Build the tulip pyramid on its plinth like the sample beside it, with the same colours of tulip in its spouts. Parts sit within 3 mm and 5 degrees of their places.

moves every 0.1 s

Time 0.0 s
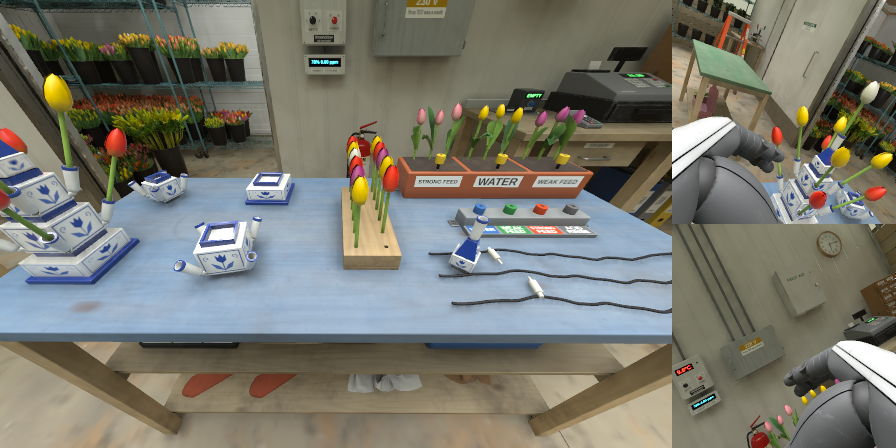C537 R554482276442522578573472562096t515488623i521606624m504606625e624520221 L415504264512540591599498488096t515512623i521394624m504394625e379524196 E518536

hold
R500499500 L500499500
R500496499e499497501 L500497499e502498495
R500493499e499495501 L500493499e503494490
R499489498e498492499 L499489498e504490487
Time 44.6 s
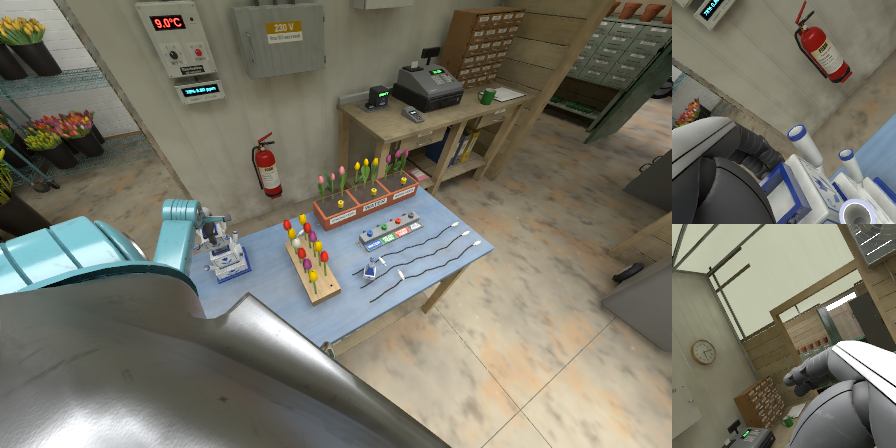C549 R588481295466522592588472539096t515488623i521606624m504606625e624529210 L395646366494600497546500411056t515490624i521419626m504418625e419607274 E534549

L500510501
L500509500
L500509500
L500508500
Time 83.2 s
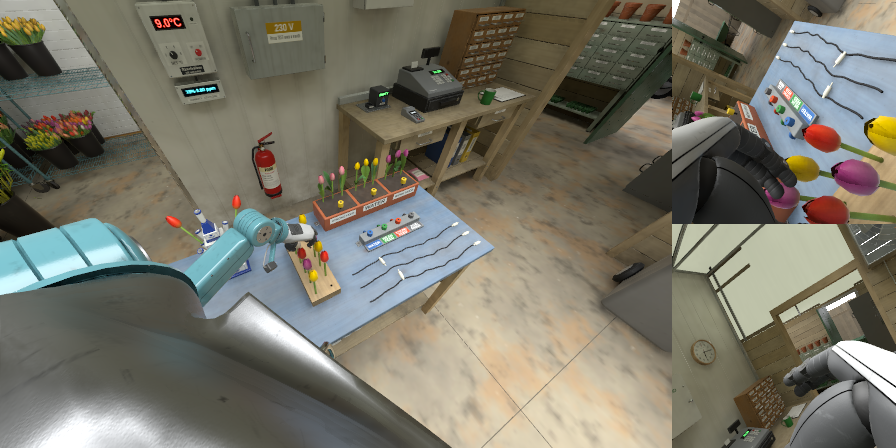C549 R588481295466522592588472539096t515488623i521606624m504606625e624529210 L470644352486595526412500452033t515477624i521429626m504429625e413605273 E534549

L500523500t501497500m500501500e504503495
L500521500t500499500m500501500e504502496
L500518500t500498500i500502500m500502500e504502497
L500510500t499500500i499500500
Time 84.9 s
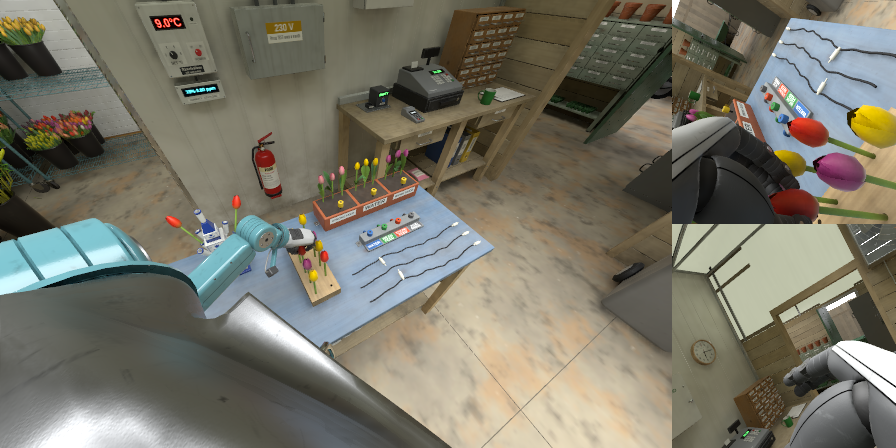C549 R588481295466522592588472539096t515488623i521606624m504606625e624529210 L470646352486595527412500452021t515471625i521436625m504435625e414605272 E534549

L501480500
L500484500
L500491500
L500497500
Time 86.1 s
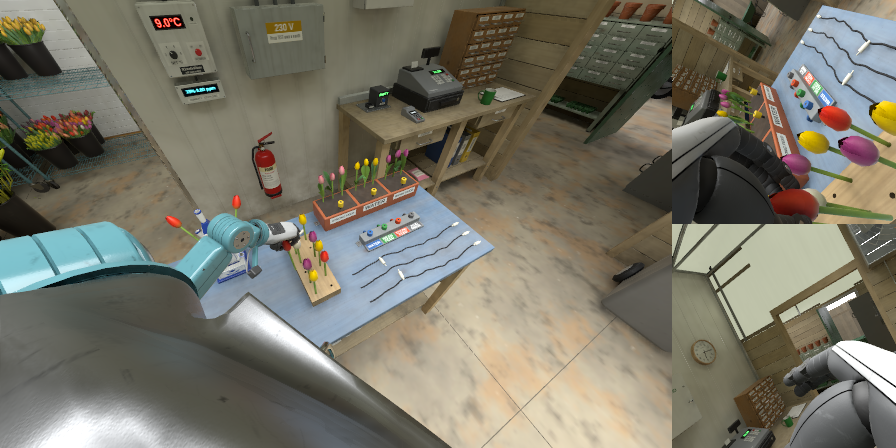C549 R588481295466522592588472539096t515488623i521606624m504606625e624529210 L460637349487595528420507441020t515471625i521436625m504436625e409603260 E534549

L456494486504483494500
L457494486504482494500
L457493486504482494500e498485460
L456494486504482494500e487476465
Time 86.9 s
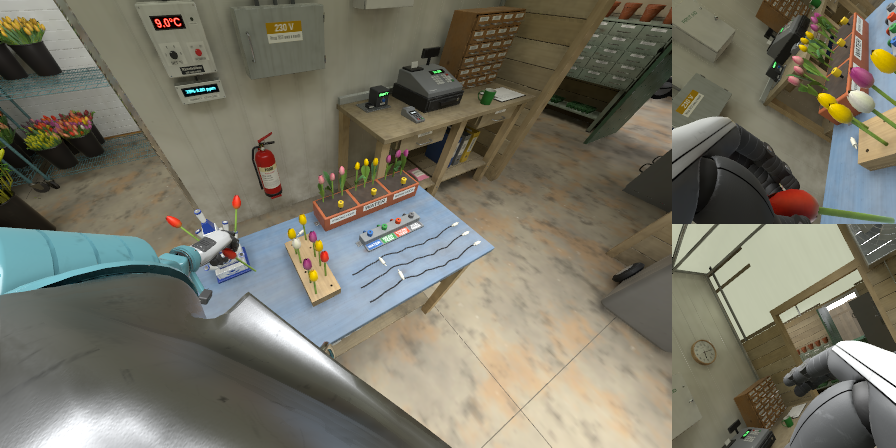C549 R588481295466522592588472539096t515488623i521606624m504606625e624529210 L423631337490593534462528412020t514471624i521436625m504436625e406588228 E534549

L458494486505482494500
L458494487505483494500
L457494487504483494500
L457494486504482494500
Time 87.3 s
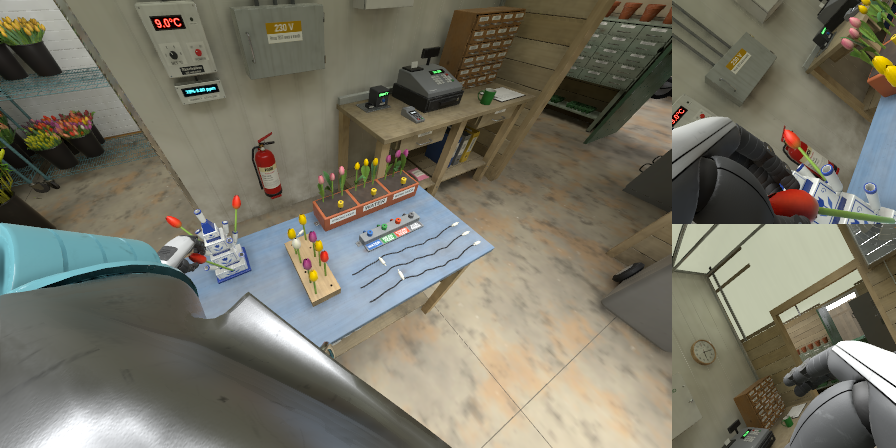C549 R588481295466522592588472539096t515488623i521606624m504606625e624529210 L405628331489592538489536408020t514471624i521436625m504435625e410584219 E534549

L457494486504482494500t502497499m500501500e506492488
L460496487504483494500e500490491
L465499490504485495500e499493495
L478505498503488496500e503504501
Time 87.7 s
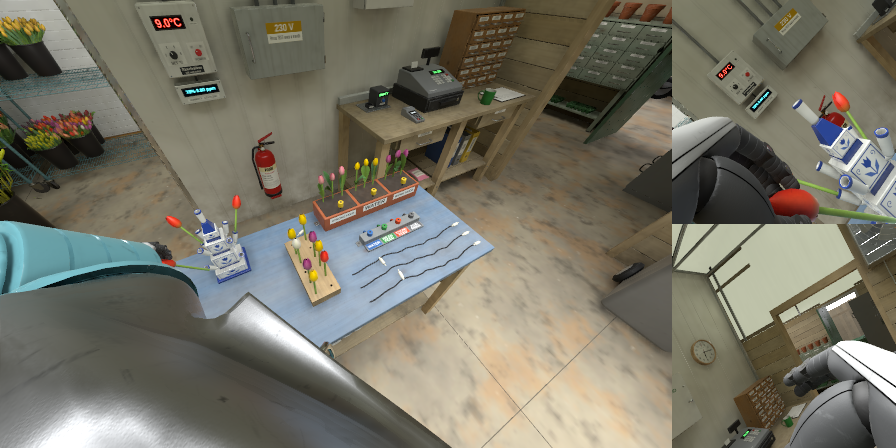C549 R588481295466522592588472539096t515488623i521606624m504606625e624529210 L385626325488591541518542411020t515471624i521436625m504436625e411580215 E534549

L491510504502492498500e506512506
L499509504
hold
L500501500500500500500
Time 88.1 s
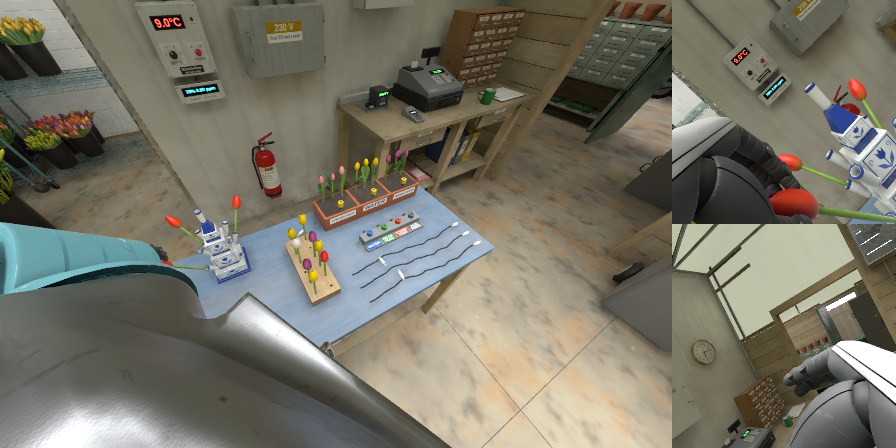C549 R588481295466522592588472539096t515488623i521606624m504606625e624529210 L383629326487590541525543414020t515471624i521436625m504436625e412583216 E534549

hold
hold
L500501500502499502500
L500503500503498503500
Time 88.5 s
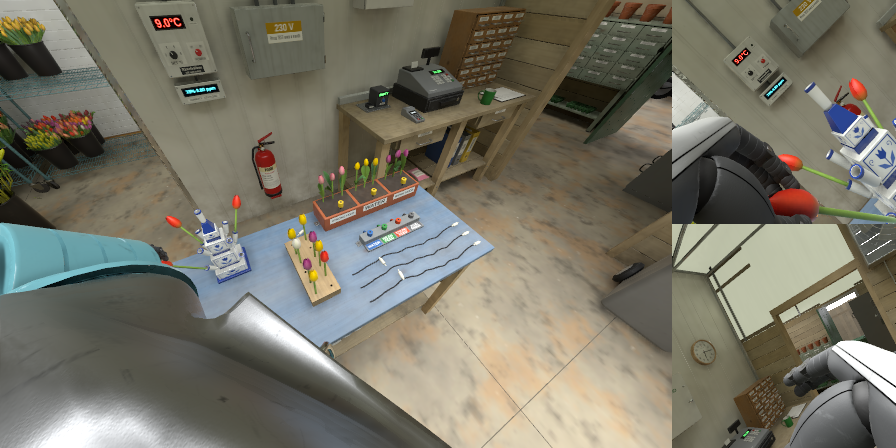C549 R588481295466522592588472539096t515488623i521606624m504606625e624529210 L383629326486589542525545414020t515471624i521436625m504436625e414584216 E534549

L500505501502498503500e508507501
L501507503501499501500e501504503
L501508504e499503504
L501507504e499503504
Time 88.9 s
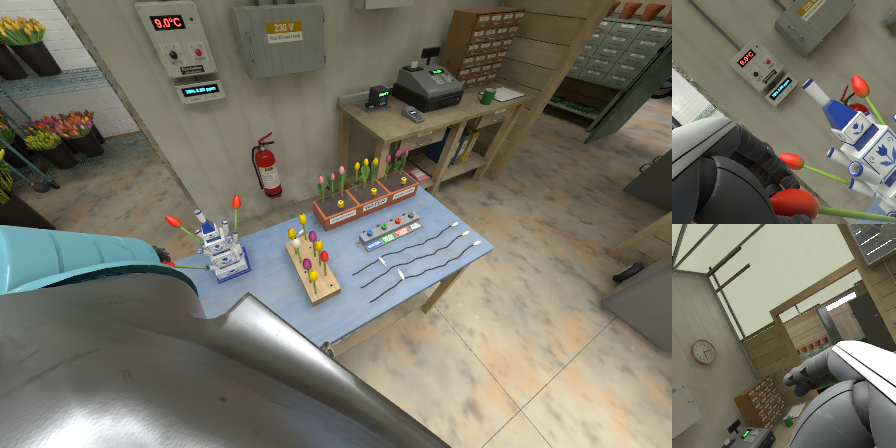C549 R588481295466522592588472539096t515488623i521606624m504606625e624529210 L383632327483588544526547416020t515471624i521436625m504436625e415586217 E534549

L501504503t500497500
hold
hold
hold
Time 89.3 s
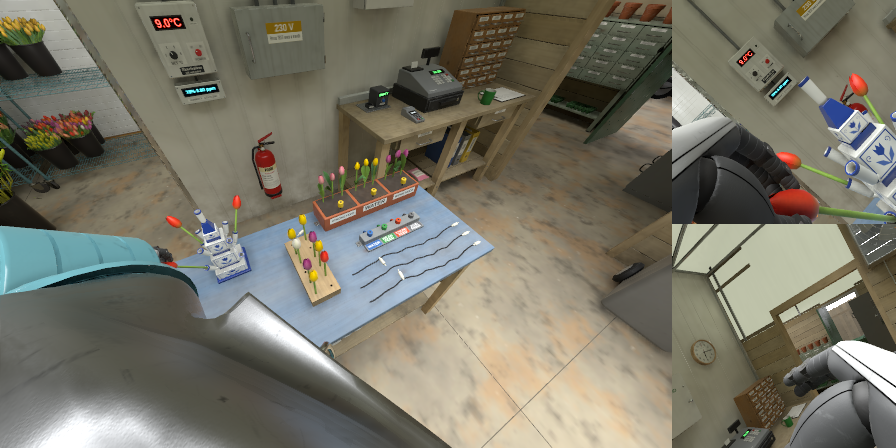C549 R588481295466522592588472539096t515488623i521606624m504606625e624529210 L383633328483588544526547416020t515471624i521436625m504436625e415587218 E534549

hold
L501504502
L502509505
L502512507e499506507
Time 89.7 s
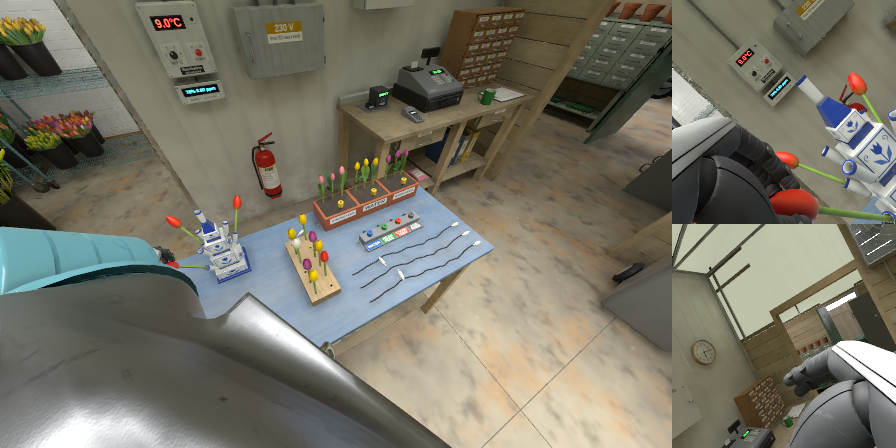C549 R588481295466522592588472539096t515488623i521606624m504606625e624529210 L384635329483588544526547416020t515471624i521436625m504436625e416589219 E534549

L502512506e498505507
L502511506e500506506
L502510505
hold
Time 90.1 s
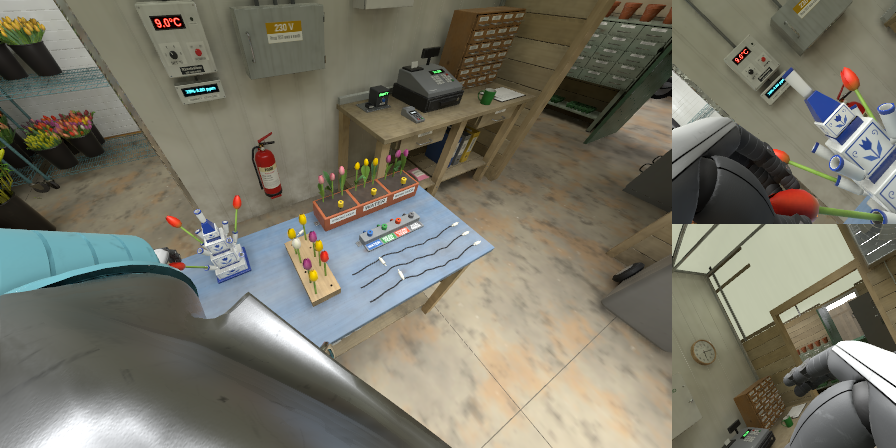C549 R588481295466522592588472539096t515488623i521606624m504606625e624529210 L384639331483588544526547416020t515471624i521436625m504436625e416591222 E534549

Lt500498500i500502500
L500500500t500499500i500501500
Lt500501500i500499500m500499500
Lt500501500i500498500m500498500
Lt500502500i500498500m500497500
Lt500503500i500497500m500497500
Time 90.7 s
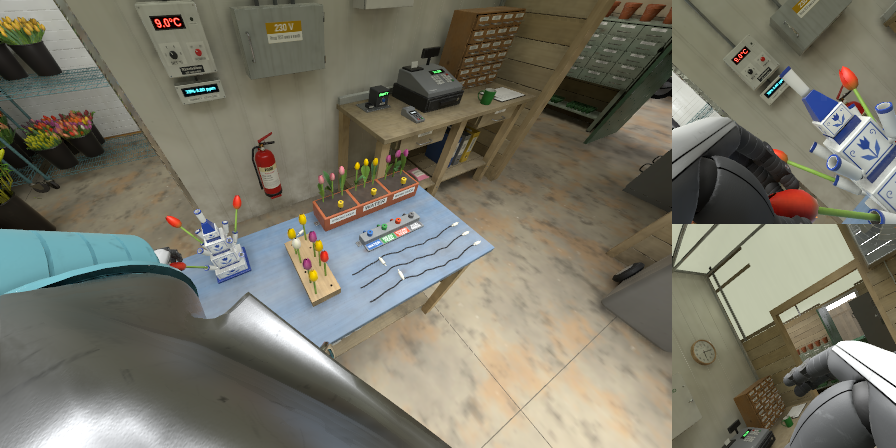C549 R588481295466522592588472539096t515488623i521606624m504606625e624529210 L384640332483588544526547416024t514473625i521434626m504434625e416591222 E534549

Lt500503500i500497500
Lm500498500
Li500498500
Lt501501500
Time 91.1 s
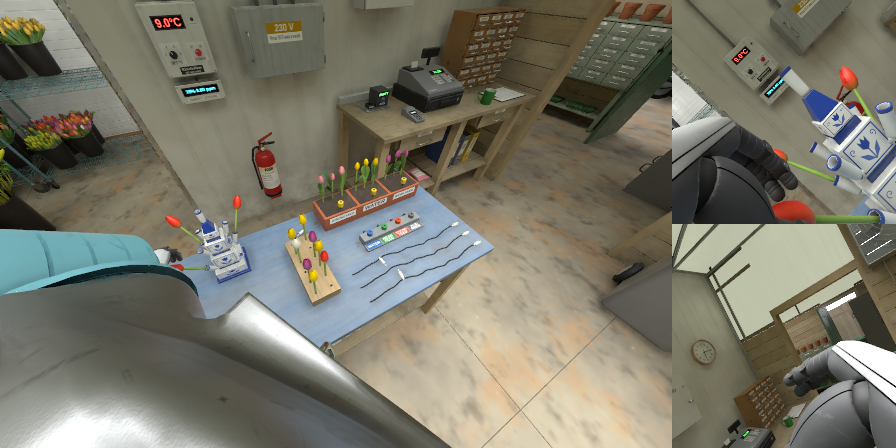C549 R588481295466522592588472539096t515488623i521606624m504606625e624529210 L384640332483588544526547416029t514475625i521431626m504431625e416591222 E534549

hold
Lt501500500
hold
hold
L498490495t500504500i500495500m500495501
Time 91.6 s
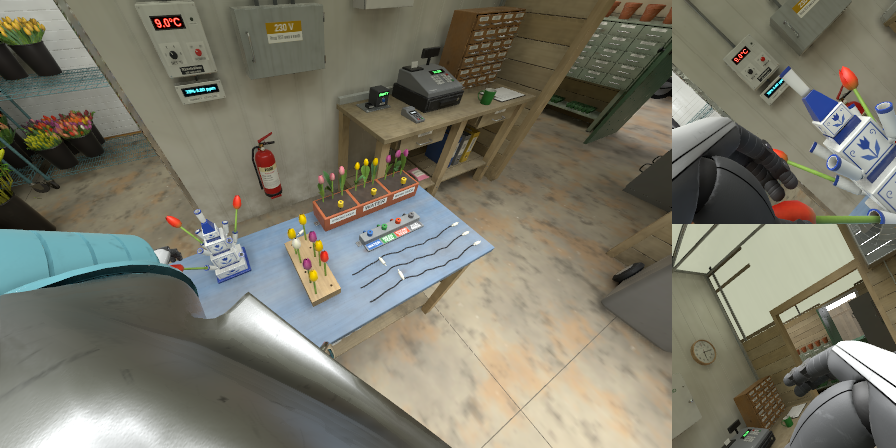C549 R588481295466522592588472539096t515488623i521606624m504606625e624529210 L384640332483588544526547416030t515476625i521431626m504431625e416591222 E534549

L497480490t500502500i500498500m500497501
L501473493499503502500t500503500i500498500m500497500
L508470501498507503500
L522475515497511504500e476484505
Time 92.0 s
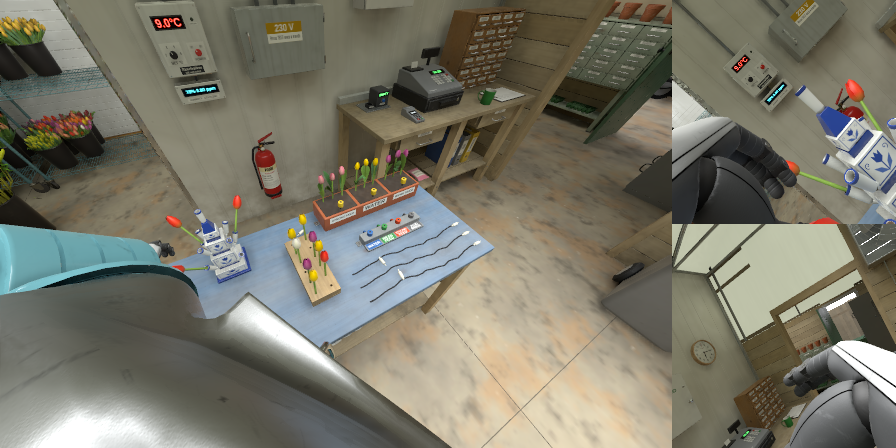C549 R588481295466522592588472539096t515488623i521606624m504606625e624529210 L385629330483588543521546414035t515478625i521428626m504428625e411584218 E534549

L535482526496514505500
L542486531495515505500
L543486532495515505500
L543486532496516505500
